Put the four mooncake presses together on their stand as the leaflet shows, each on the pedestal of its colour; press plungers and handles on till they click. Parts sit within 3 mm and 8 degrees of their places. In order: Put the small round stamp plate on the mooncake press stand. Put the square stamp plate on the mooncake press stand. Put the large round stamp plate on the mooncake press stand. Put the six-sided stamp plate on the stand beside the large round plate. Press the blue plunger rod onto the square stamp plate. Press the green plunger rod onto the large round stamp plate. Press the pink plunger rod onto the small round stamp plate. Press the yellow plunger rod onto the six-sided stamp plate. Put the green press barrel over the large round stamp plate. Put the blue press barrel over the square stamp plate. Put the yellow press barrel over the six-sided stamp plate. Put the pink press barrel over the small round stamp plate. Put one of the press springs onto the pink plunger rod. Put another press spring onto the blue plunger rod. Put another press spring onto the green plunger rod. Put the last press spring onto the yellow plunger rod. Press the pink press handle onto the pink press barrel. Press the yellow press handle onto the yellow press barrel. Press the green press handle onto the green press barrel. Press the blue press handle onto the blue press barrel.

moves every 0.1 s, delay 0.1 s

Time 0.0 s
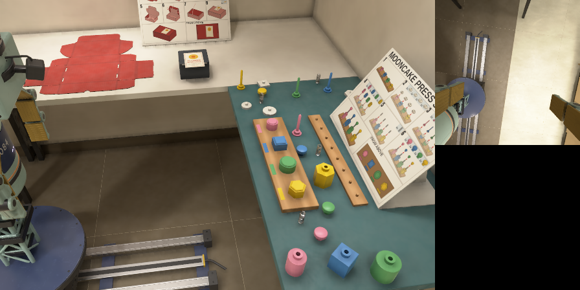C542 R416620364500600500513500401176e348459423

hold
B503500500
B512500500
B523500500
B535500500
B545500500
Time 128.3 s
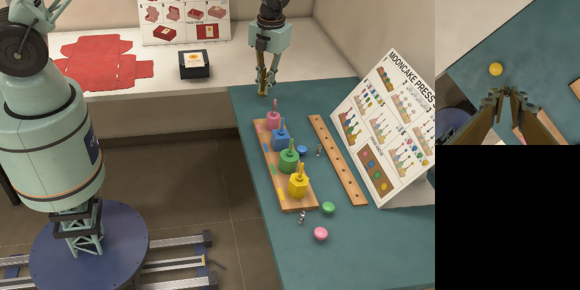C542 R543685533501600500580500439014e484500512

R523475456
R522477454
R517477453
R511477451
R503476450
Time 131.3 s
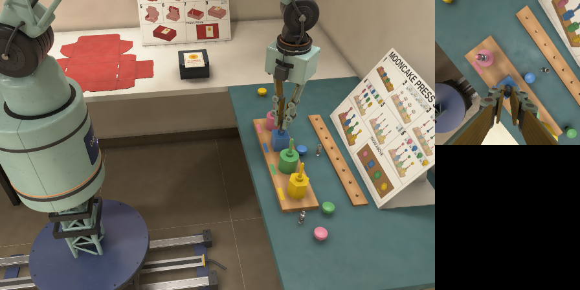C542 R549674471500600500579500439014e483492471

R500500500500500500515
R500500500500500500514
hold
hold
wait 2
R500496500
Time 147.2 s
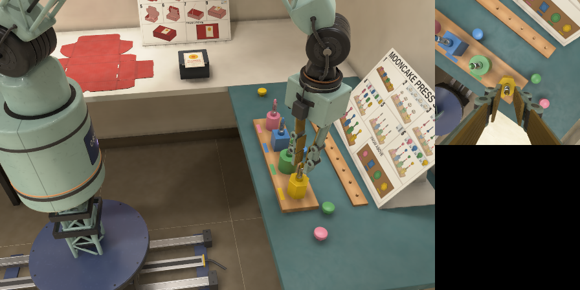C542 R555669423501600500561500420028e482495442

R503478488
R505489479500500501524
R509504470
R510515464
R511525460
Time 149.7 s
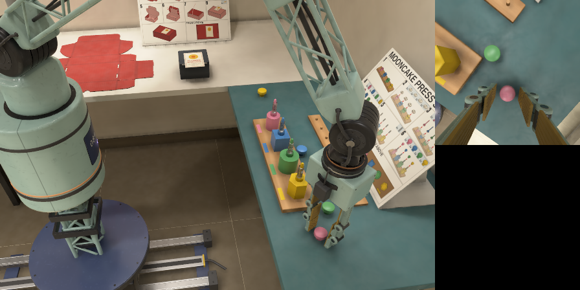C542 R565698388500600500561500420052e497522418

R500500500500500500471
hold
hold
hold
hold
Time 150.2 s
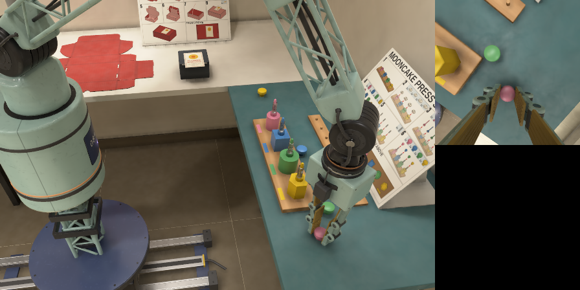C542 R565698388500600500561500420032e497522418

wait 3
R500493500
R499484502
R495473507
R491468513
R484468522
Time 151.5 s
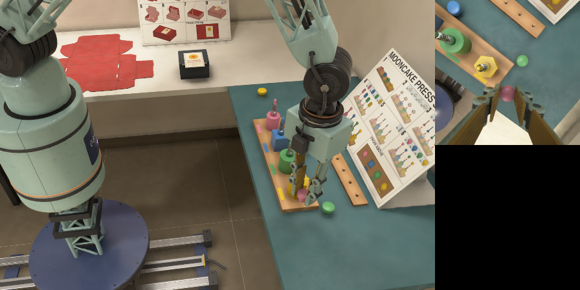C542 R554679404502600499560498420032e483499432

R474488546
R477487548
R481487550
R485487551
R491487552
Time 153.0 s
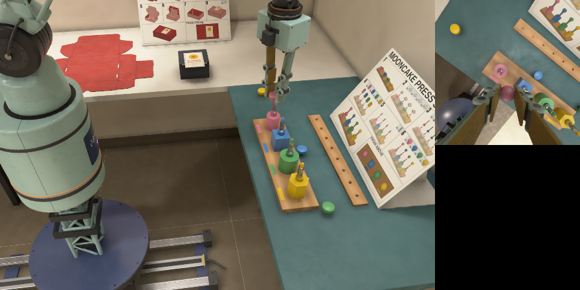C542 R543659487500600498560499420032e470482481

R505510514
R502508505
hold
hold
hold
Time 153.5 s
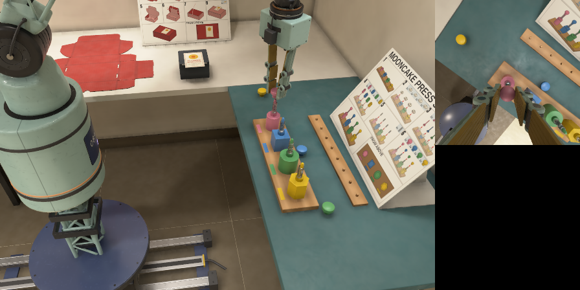C542 R545662495500600500561500420032e473484485

R501504500
R501507500500499500500
R501509500
R500508500
R500507500
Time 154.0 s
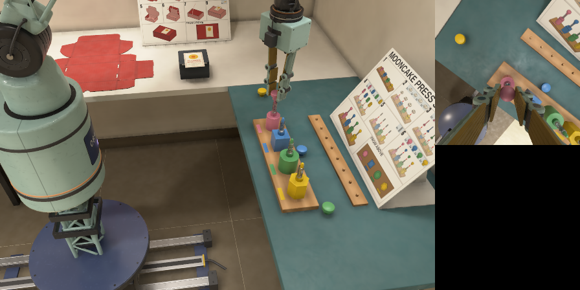C542 R546664495500600500561500421032e475486485

R500507500
R500506500
R500506500
hold
R500504500
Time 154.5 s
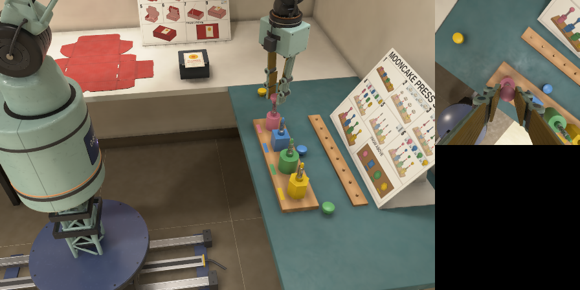C542 R545668495500600500561500421032e477487486

hold
hold
R500500500
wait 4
R500500500500500500515
hold
hold
hold
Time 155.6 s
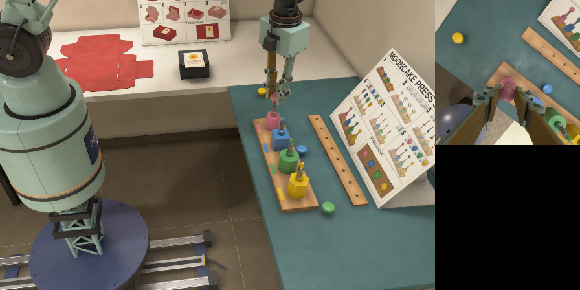C542 R545667495500600500561500421033e477487486

R500499500
R500494500
R500487501
R500477504
R500473509
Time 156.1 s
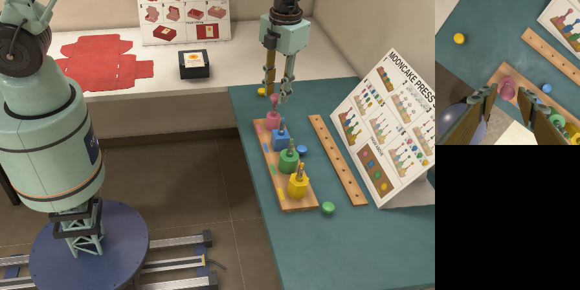C542 R545666495500600500561500421047e475486486

R498479518
R498491528500500501504
R498505539
R498516546
R498523549
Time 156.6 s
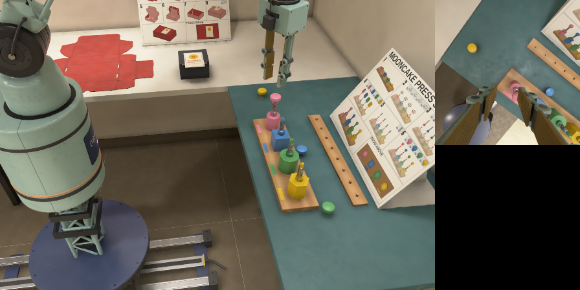C542 R544657507500600500561500421051e470483492

R498526549
R498528549
R497529549
R497531546
R498534541502500499500
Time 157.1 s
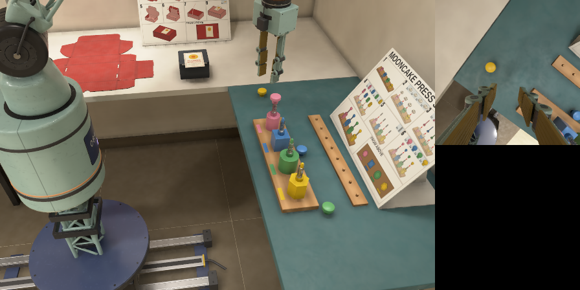C542 R543670531499600498561499421051e477493510

R498536532
R499534523
R499526512
R500518505
R500508500
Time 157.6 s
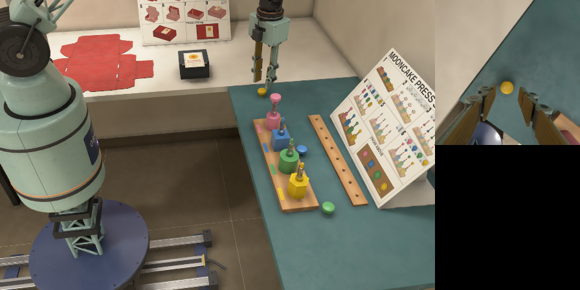C542 R542687549499600498561499421051e484505523

hold
hold
hold
R500504500
R500509499
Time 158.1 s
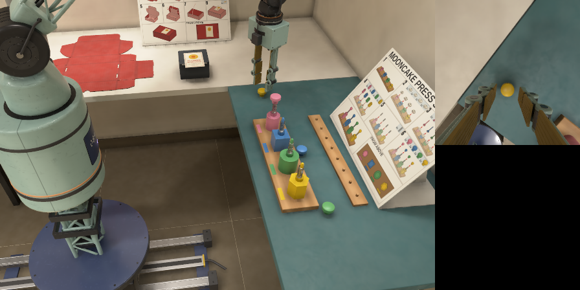C542 R542690549500600500561500421051e485506523

R500514499
R500515500
R500513501
R500510500
hold
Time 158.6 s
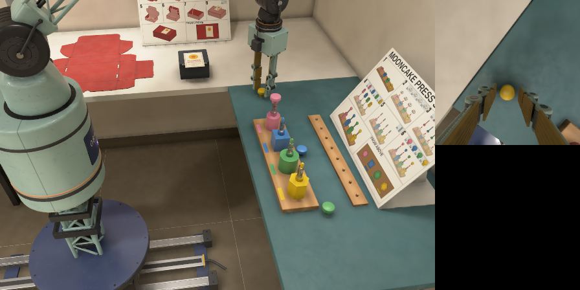C542 R542697549500600500561500421051e488510524

hold
hold
R500500500500500499472
hold
hold
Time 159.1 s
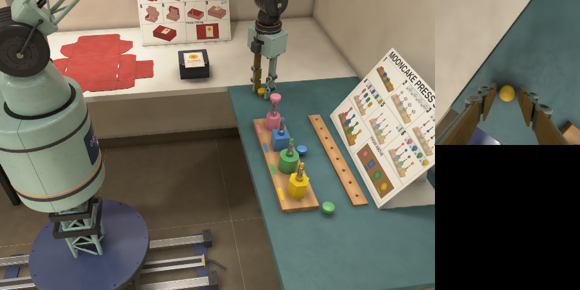C542 R542698549500600500561500421051e489511525

hold
hold
hold
hold
hold
R500493500
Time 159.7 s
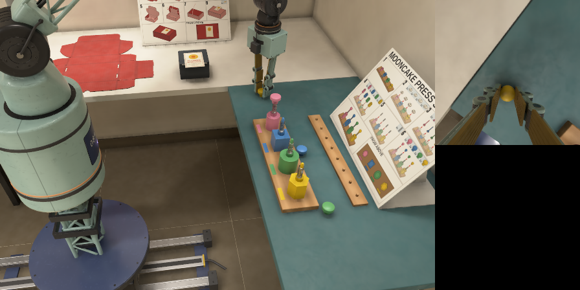C542 R542698549501600500561500421032e488511525

R502485497
R506476487
R512473476
R517474465
R522479457
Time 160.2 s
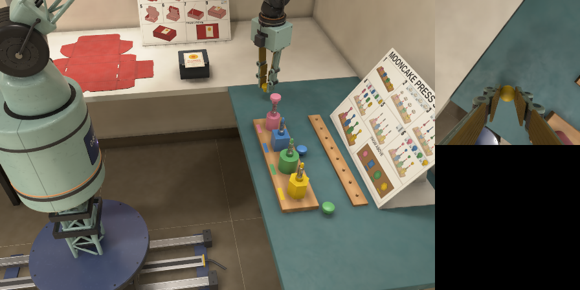C542 R546688542501600500561500421032e485505519

R524484453
R524487452
R523489452
R522488452
R520487451
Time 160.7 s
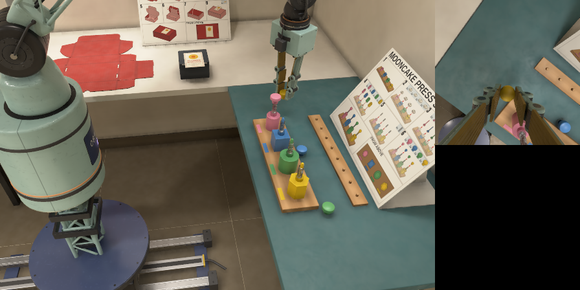C542 R558679517500600501561501421032e488501501

R518487450
R515487449
R511487448
R507486447
R503486447
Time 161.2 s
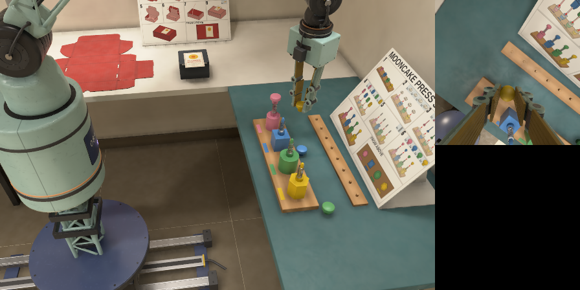C542 R567672489500600501561501421032e489499483

R499487447
R496488447
R492487448
R489486448
R486487448
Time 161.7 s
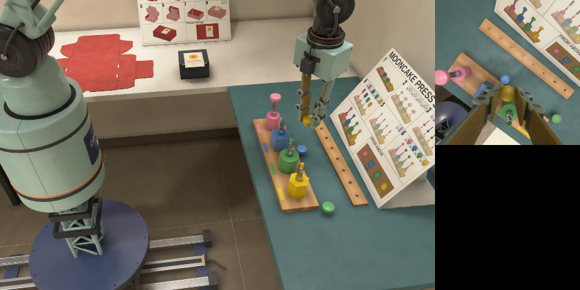C542 R565665460501600501561501421032e485494466

R485488448
R485489449
R485491450
R486496454
R488501460
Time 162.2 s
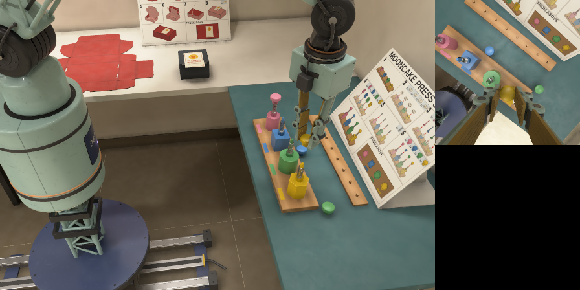C542 R558659433501600502561500421032e477489450

R492507474
R496510487
R499507496
hold
hold
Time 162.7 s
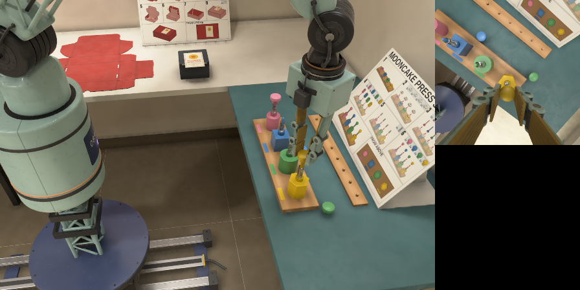C542 R555662422501600501561500421032e477490443

R500504501
R500508501500501500500
R501509501
R500508501
R500507500
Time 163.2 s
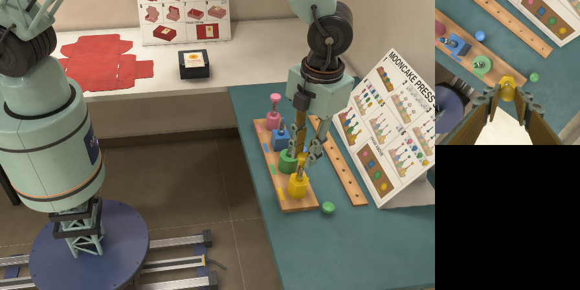C542 R555665423500600500561500420032e479492443

R500507500
R500506500
R500506500
hold
hold
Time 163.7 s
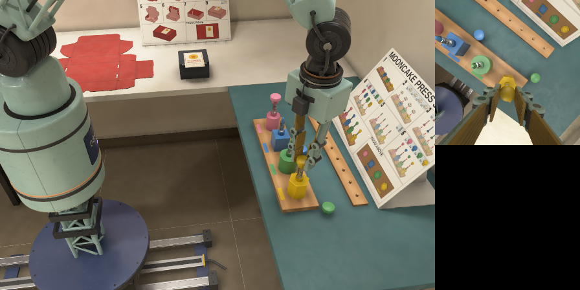C542 R555667423501600500561500420032e480493443

R500500500
hold
hold
hold
R501500500500500500515
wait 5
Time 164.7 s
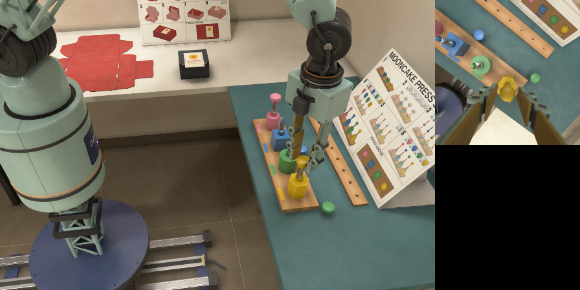C542 R555667423501600500561500420047e480493443

R499498500
R499493500
R501487498500501500500
R507480495500504500500
R513478491500508501500
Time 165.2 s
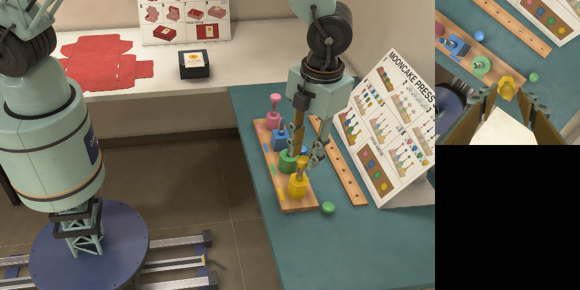C542 R555664423501600500560499420047e479491443

R519484486500514501500
R524492482500517500504
R526498481500518500500
R524503483500518500500
R522512484500518500500
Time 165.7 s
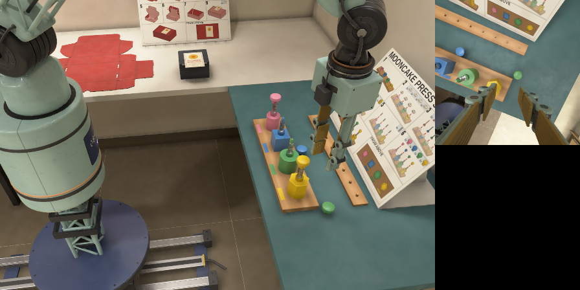C542 R567657414500600500535500406051e481494440

R518520486500518499500
R513527491499519499500
R508533495499516499500
R504540498499511498500
R501545498499506498500
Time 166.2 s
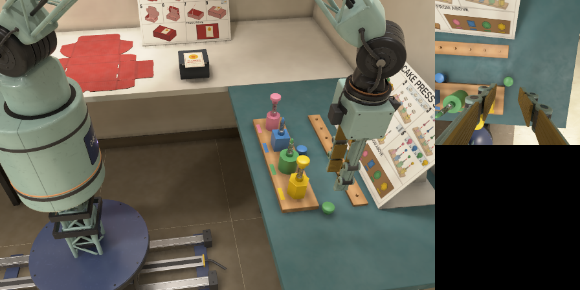C542 R575670409499600501504501400051e490506435

R500544500
R500538500
R499526500
R499515500
hold
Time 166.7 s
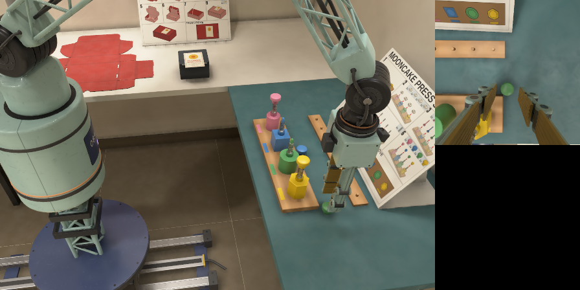C542 R575689409500600500500500400051e499517432

R500502501
hold
hold
R500505500
R500509500500501500500
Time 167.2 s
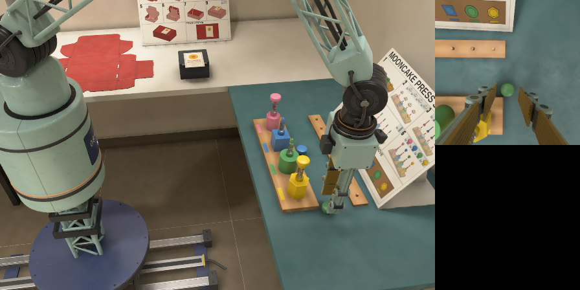C542 R574691409500600500500500400051e499518432

R500514500
R500515500
R500513500
R500510500
R500505500
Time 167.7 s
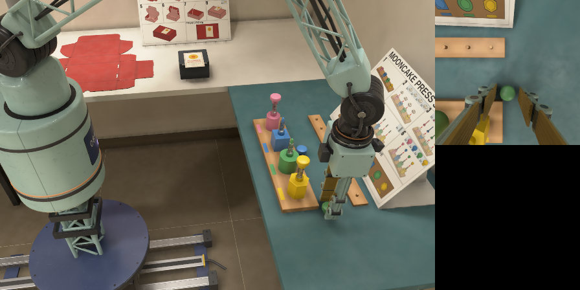C542 R574697409500600500499500400051e502522431

hold
hold
R500500500500500500472
R500500500
hold
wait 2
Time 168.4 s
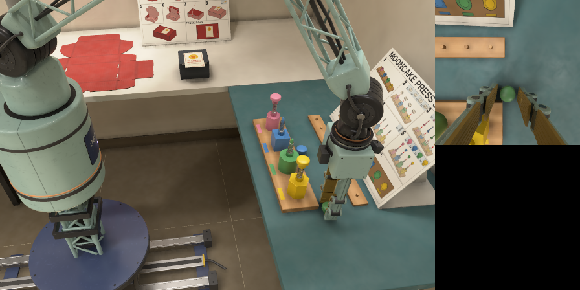C542 R575698409500600500499500400041e502523431

hold
hold
hold
R500493501
R500484502
R500473509
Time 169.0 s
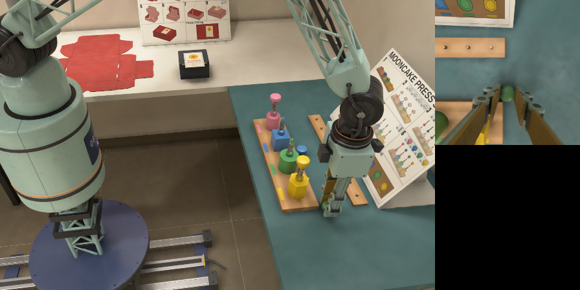C542 R575696409500600500499500400032e502522431

R501467518
R502465531
R502467540
R499470542
R495471540
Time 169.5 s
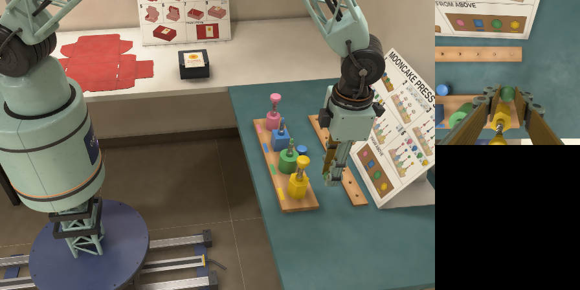C542 R575679424501600499499499400032e496510441

R487473535
R479473531
R471473526
R466474523
R464480519
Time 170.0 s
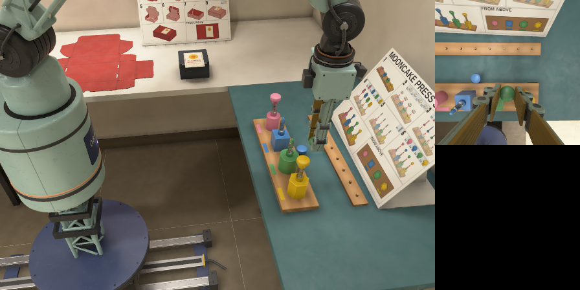C542 R564664441502600499499499400032e485495453

R466487516
R477499510
R488507505
R496508501
R499503500
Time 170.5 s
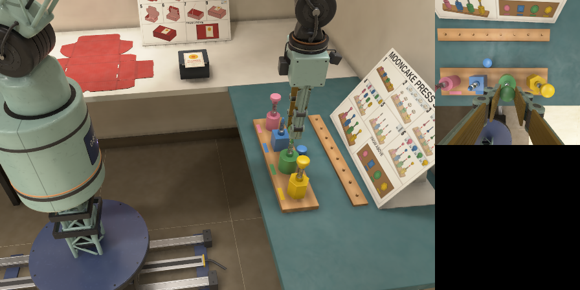C542 R552662447501600500499500400032e475486458

hold
hold
R500504500
R501508500
R501510499
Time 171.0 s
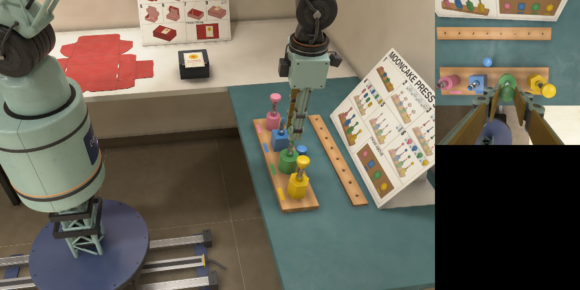C542 R552663447500600500499500400032e477487457

R500508499
R499507500
R500506501500500499500
R501506500
R500506500
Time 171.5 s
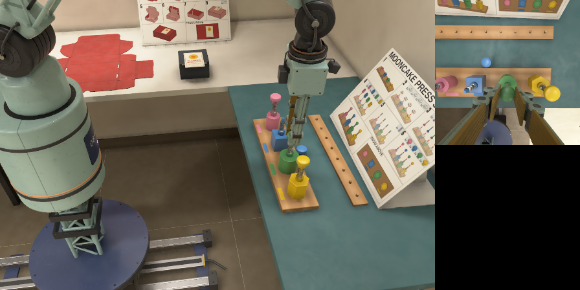C542 R552667447500600500499500400032e479489457

hold
hold
R500500500
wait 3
R500500500500500500515
hold
hold
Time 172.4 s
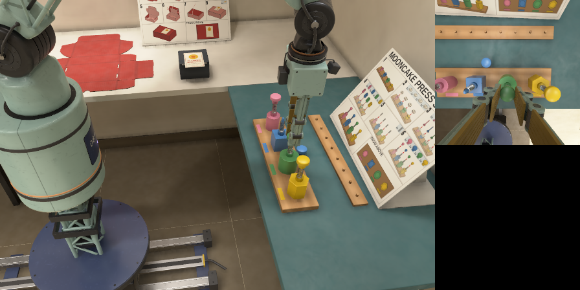C542 R552667447501600500499500400032e479490457

hold
hold
hold
R500499500
R500494500
R500487500
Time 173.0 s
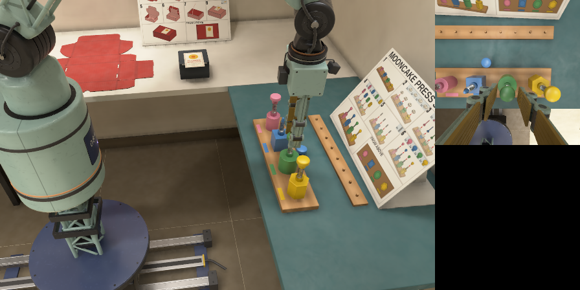C542 R552667447501600500499500400047e479490457

R501476501500499500500
R504472504
R507477509500498501500
R512488515500497501504
R517501522500497501500
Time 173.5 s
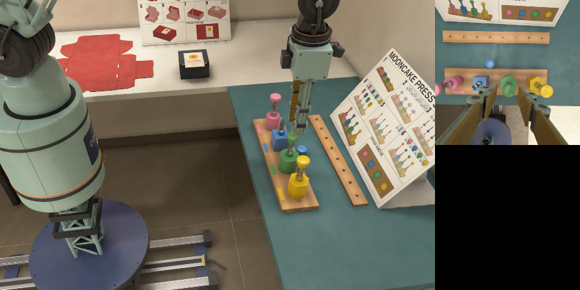C542 R553656449501600500501500400047e474484459

R519512526500497500500
R520521526500496500500
R518526524500495500500
R517532520501496499500
R513537516501496499500
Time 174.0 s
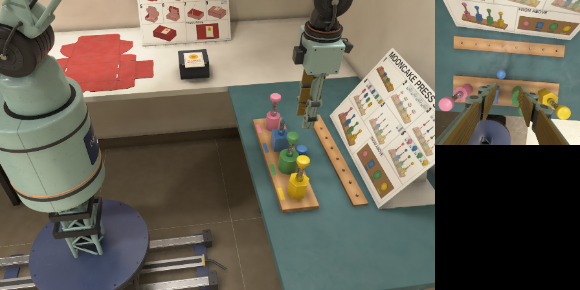C542 R563663461499600499508499400051e483492466

R509540510
R506541507501498498500
R502539503
R500533501
R499523500500500499500
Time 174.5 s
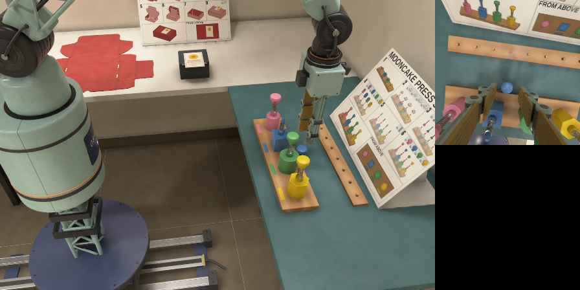C542 R568683467499600500513500401051e496506469

R499513500
R500505501
R500502500
hold
hold
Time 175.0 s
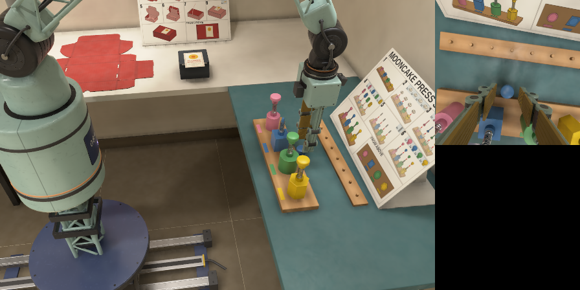C542 R567690467500600500513500401051e499510469

R500504500
R500509500
R500514500
R500516500
R500513500
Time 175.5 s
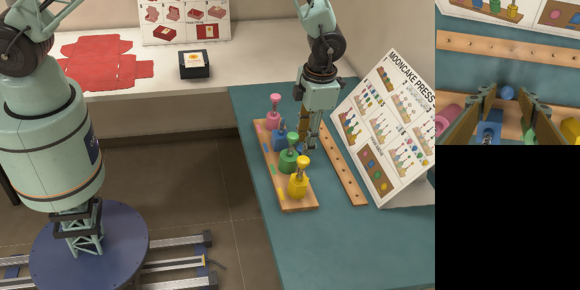C542 R567694467500600500513500401051e501512468

R500510500
hold
hold
hold
R500500500500500499472
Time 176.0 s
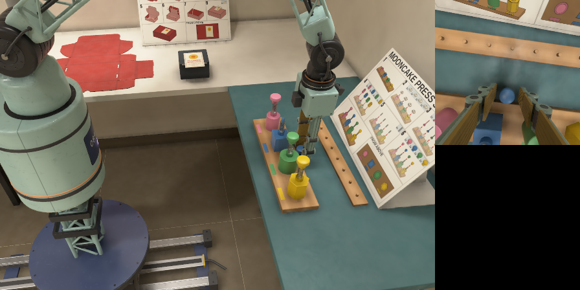C542 R567698467500600500513500401051e503515468

hold
R500500500500500500500
hold
hold
hold
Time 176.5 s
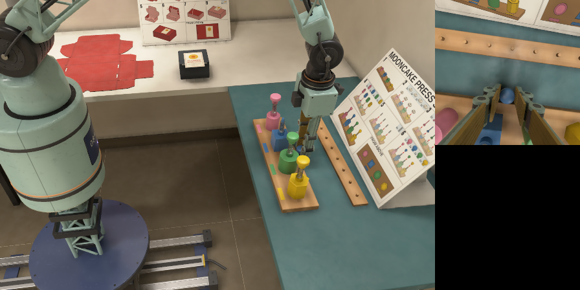C542 R567698467500600500513500401032e503515468

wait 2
R500493500
R500484500
R499471500
R499463500
R497456501
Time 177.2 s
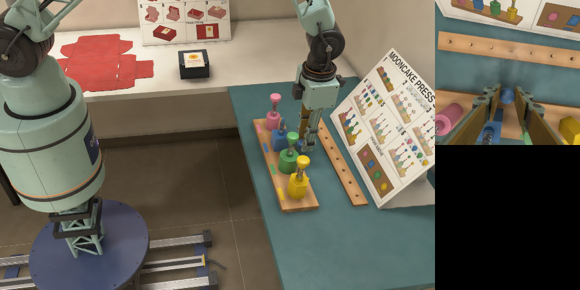C542 R567690467501600500513500401032e499510468

R495454501
R490457502
R486462504
R481468506
R475473506
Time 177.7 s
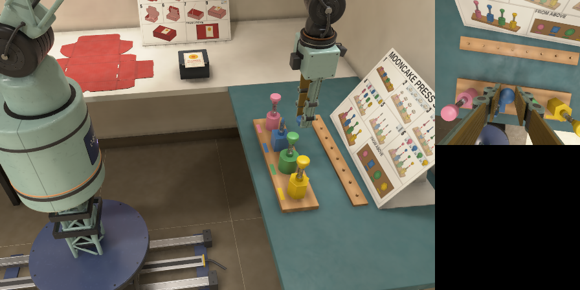C542 R562667468502600500513500401032e485494469

R473480506
R473489506
R481501505
R491508503
R498508501
